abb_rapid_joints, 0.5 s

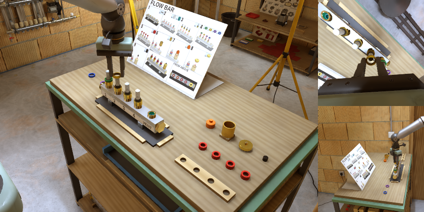R joints -1 25 9 95 -4 61 -35, 560 73 173, 0 0 -100, -73 69 0, 27. Torso joints 542. Base. Camera 84 -653 668, 55 59 -59, 74 -67 2
MoveAbsJ [-0.9,25.1,9.1,94.8,-4.3,60.7,-35.2], vmax, fine, tool0;
g_MoveTo 27.0;
Set_torso [542.0];
Set_base [0.0,0.0,0.0];

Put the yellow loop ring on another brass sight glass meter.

MoveAbsJ [-1.1,27.2,8.9,97.0,-4.7,56.3,-34.9], vmax, fine, tool0;
g_MoveTo 0.0;
Set_base [0.0,0.1,0.0];
